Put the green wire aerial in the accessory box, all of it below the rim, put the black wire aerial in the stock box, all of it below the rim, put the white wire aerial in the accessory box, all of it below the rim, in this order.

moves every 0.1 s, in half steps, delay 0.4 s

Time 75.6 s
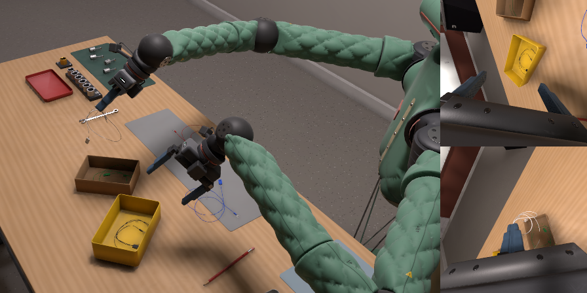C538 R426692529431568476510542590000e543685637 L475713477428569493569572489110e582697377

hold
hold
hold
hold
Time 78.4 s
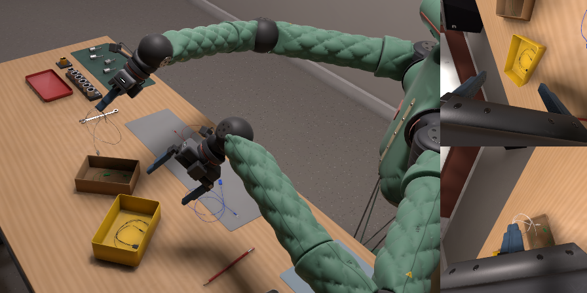C538 R426692529431568476510542590000e543685637 L475713477428569493569572489110e582697377

hold
hold
hold
hold
hold
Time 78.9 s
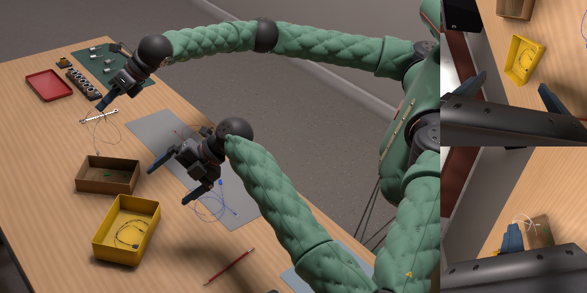C538 R426692529431568476510542590000e543685637 L475713477428569493569572489110e582697377

hold
hold
hold
hold
hold
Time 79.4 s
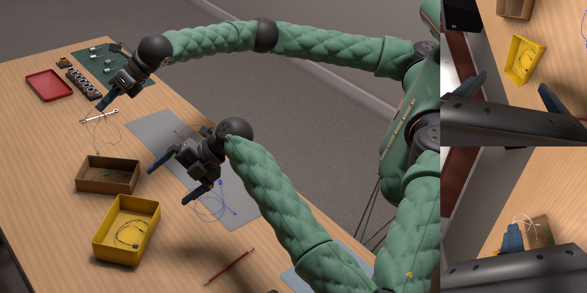C538 R426692529431568476510542590000e543685637 L475713477428569493569572489110e582697377

hold
hold
hold
hold
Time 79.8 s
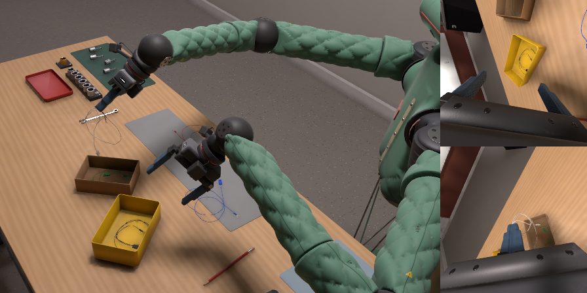C538 R426692529431568476510542590000e543685637 L475713477428569493569572489110e582697377

hold
hold
hold
hold
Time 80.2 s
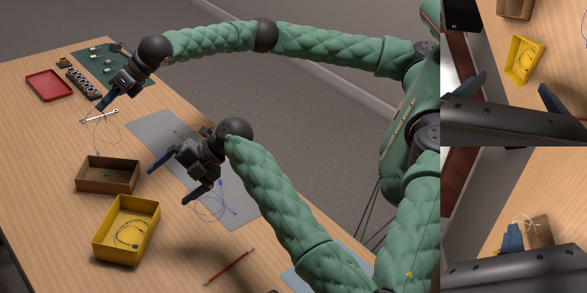C538 R426692529431568476510542590000e543685637 L475713477428569493569572489110e582697377

hold
hold
hold
hold
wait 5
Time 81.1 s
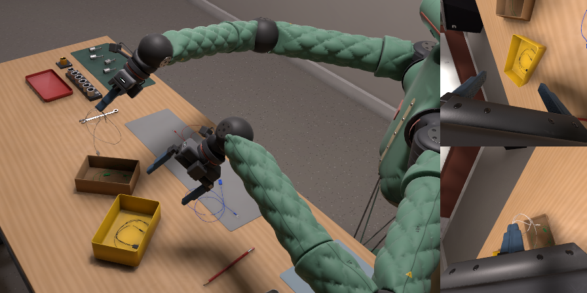C538 R426692529431568476510542590000e543685637 L475713477428569493569572489110e582697377

hold
hold
hold
hold
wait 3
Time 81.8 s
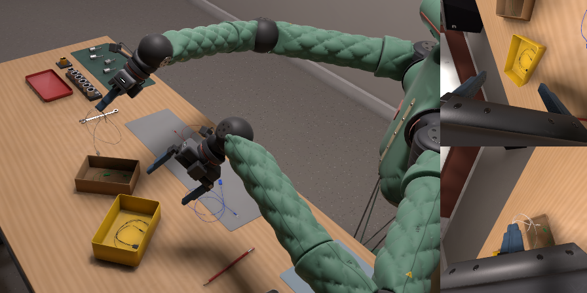C538 R426692529431568476510542590000e543685637 L475713477428569493569572489110e582697377

hold
hold
hold
hold
hold
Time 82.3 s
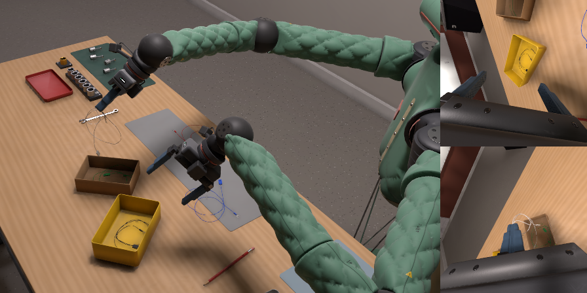C538 R426692529431568476510542590000e543685637 L475713477428569493569572489110e582697377

hold
hold
hold
hold
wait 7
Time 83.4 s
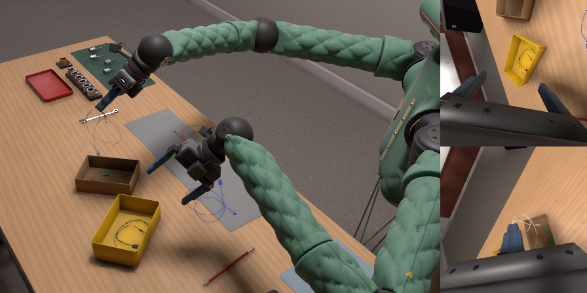C538 R426692529431568476510542590000e543685637 L475713477428569493569572489110e582697377

hold
hold
hold
hold
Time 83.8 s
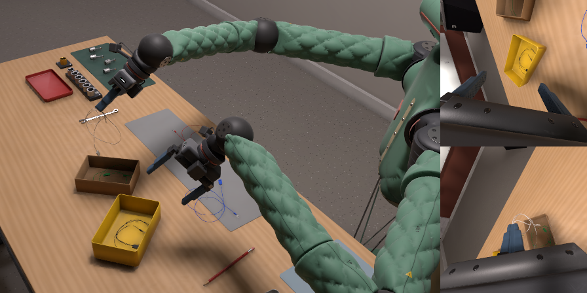C538 R426692529431568476510542590000e543685637 L475713477428569493569572489110e582697377

hold
hold
hold
hold
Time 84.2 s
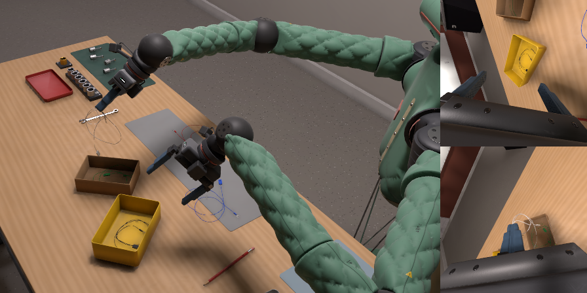C538 R426692529431568476510542590000e543685637 L475713477428569493569572489110e582697377

hold
hold
hold
hold
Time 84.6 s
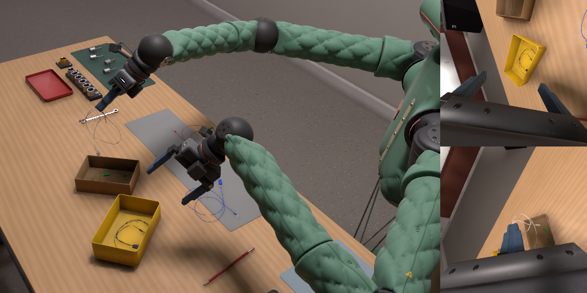C538 R426692529431568476510542590000e543685637 L475713477428569493569572489110e582697377

hold
hold
hold
hold
hold
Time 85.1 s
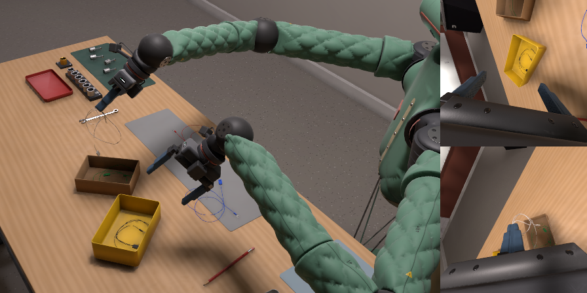C538 R426692529431568476510542590000e543685637 L475713477428569493569572489110e582697377

hold
hold
hold
hold
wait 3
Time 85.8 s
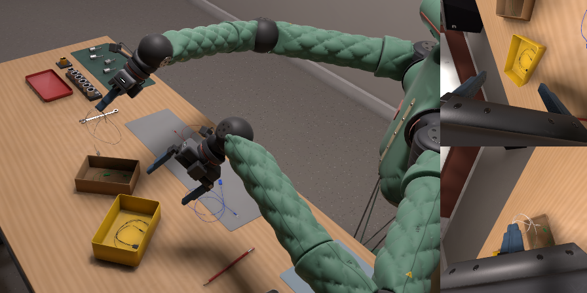C538 R426692529431568476510542590000e543685637 L475713477428569493569572489110e582697377

hold
R509510498502498499500
R515528493502498496500
R524550488500498494500
R527564485501500492500
R524570488502500490500
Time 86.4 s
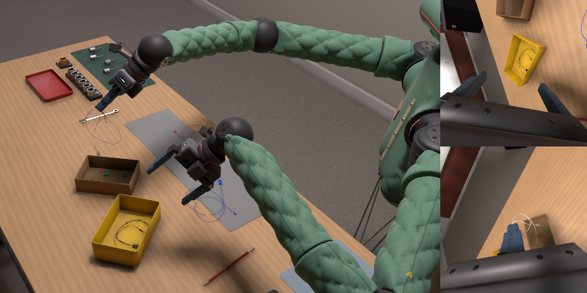C538 R426692529431568476510542590000e543685637 L475713477428569493569572489110e582697377

R518570487502498490500
R504566499504500489500
R489556509507500489500
R483554514507500489500
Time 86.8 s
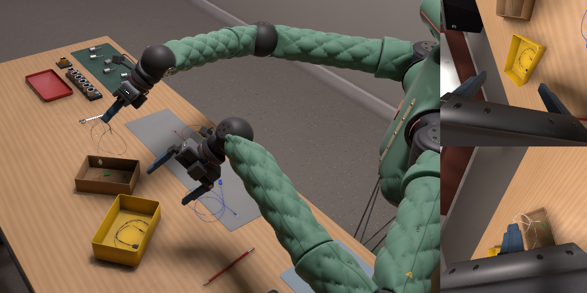C538 R430702527434571476511540591000e543690637 L475713477428569493569572489110e582697377

R488554513504500489500
R493552516504500489500
R496550517504500489500
R498550507505500488500
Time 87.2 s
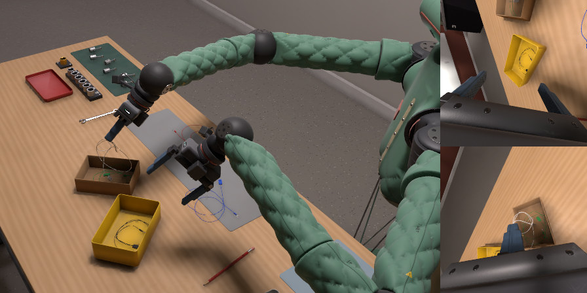C538 R430716526439577478513537592000e542695635 L475713477428569492569572489110e582697377

R499548496505502488500
R502542480504500489500
R502538472502500490500
R502540475502500490500
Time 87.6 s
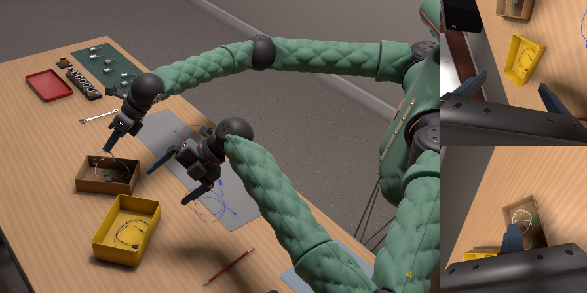C538 R428728529446582481516532593000e542700633 L475713477428569492569572489110e582697377

R500542482502500490500
R498544488502500490500
R498540491504500492500
R499536493502500493500
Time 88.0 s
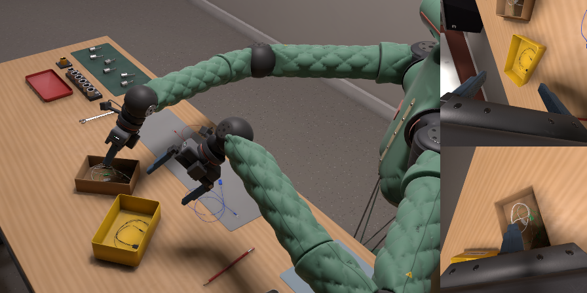C538 R427738525453587483519528594000e541703625 L475713477428569492569572489110e582697377

R499528496500500494500
R500516497
R503502500502500499500
hold
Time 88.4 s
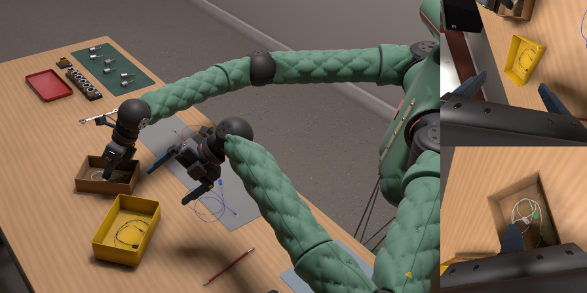C538 R426747522459590485520525595000e541706617 L475713477428569492569572489110e581697377

hold
hold
hold
hold
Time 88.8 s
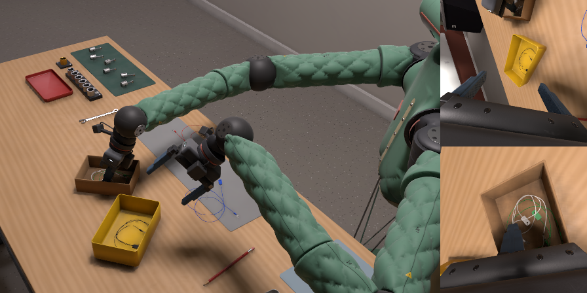C538 R426752521462591486521524595000e541708614 L475713477428569492569572489110e582697377

R503496503
hold
R503496503
hold
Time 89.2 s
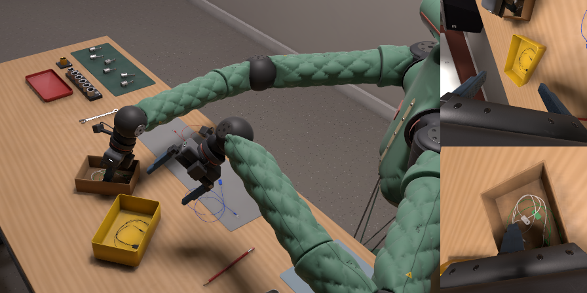C538 R426752521462591486521523595000e541708614 L475713477428569492569572489110e582697377

hold
hold
hold
hold
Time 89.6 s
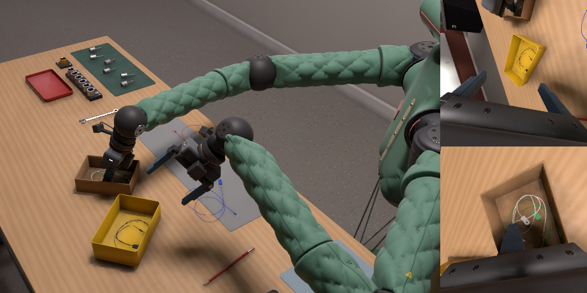C538 R426752521462591486521523595000e541708614 L475713477428569492569572489110e581697377

R503496500500500500516
hold
R504494502
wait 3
R501488502
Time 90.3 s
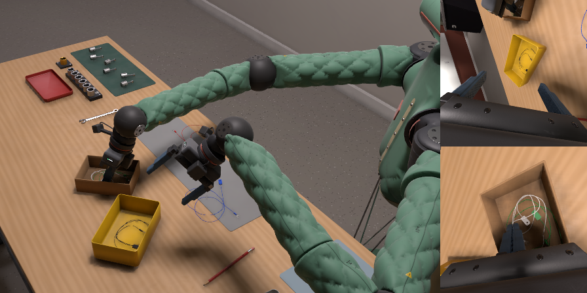C538 R426752521462592486521523595012e541708614 L475713477428569493569572489110e581697377

R501478502
R504462502498500501504
R507446505
R506436510498500507515
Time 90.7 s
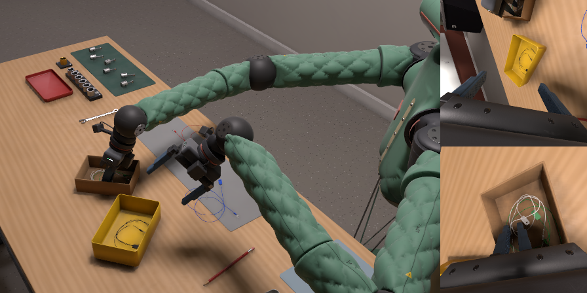C538 R426752521462591486521523595016e541707614 L475713477428569492569572489110e581697377

R506432513496500517500
R506442516493500519504
R506456513493500516500
R505474506496500511500
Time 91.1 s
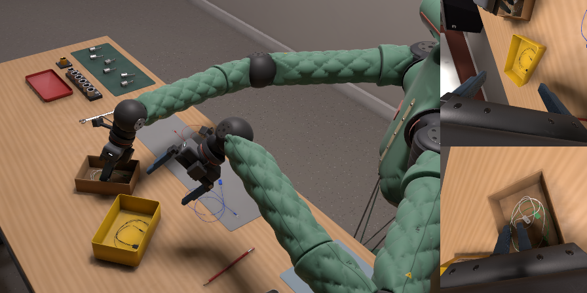C538 R426745521462591486521524595019e541704615 L475713477428569493569572489110e581697377

R504486502
hold
hold
hold
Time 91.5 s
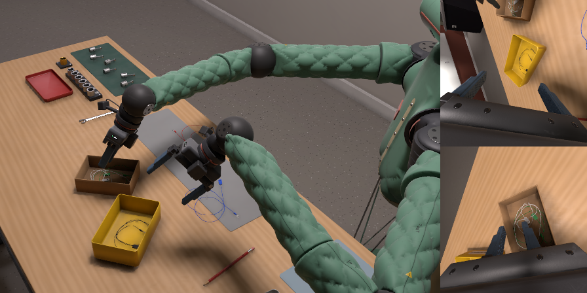C538 R427734524452586482518530594035e541701625 L475713477428568492569572489110e582697377

R512484508497500505512
R522470513495500512539
R538450523492500522500
R548436525490500529540
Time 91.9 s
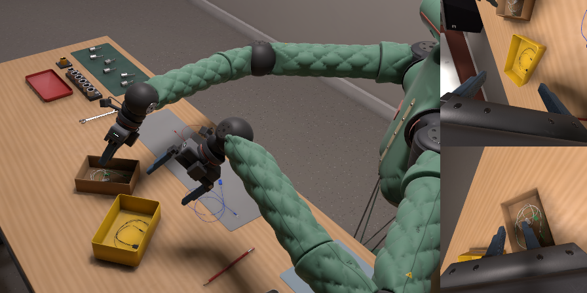C538 R427733524450585482518530594035e541701626 L475713477428569493569572489110e582697377

R554430530489502533529
R552432527489500530520
R541446520491500523500
R527464514494500515500
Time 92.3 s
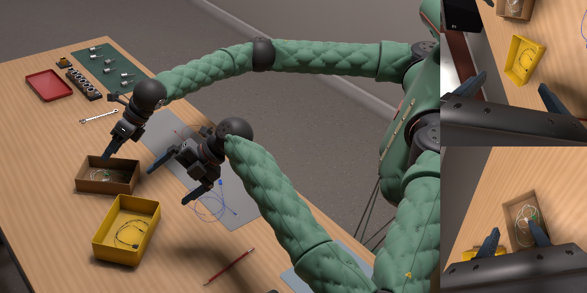C538 R430728526443579479515535593071e542700635 L475713477428569493569572489110e581697377

R515482506496500508500
hold
L503496500
hold
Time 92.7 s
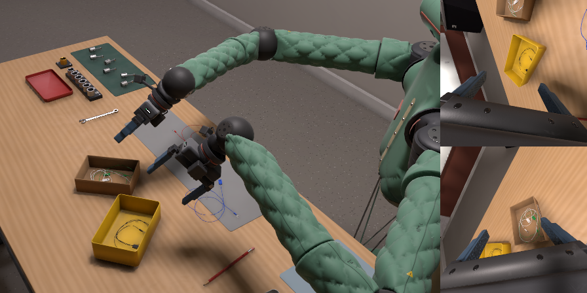C538 R440715532428564475507544590110e546699652 L475713477427568492569572489110e582697377

hold
R503496503 L503496503
R503496503
hold
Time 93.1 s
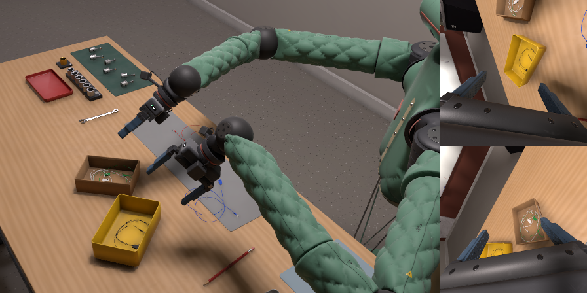C538 R442713532426561474506545589110e547700654 L475713477428569493569572489110e582697377

hold
hold
hold
hold
hold
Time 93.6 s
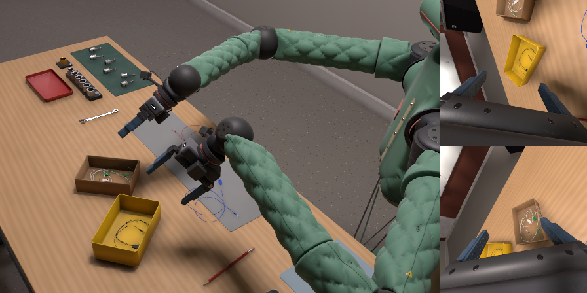C538 R442713532426561474506545589110e547700654 L475713477428569492569572489110e582697377

hold
hold
hold
hold
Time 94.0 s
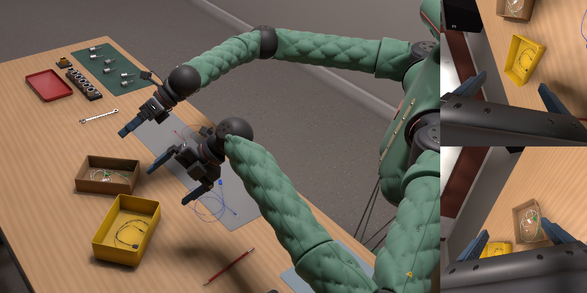C538 R442713532426561474506545589110e547700654 L475713477428569492569572489110e582697377

hold
hold
hold
hold
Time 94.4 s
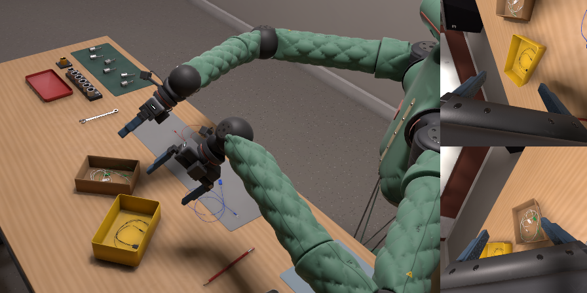C538 R442713532426561474506545589110e547700654 L475713477428569492569572489110e582697377

done
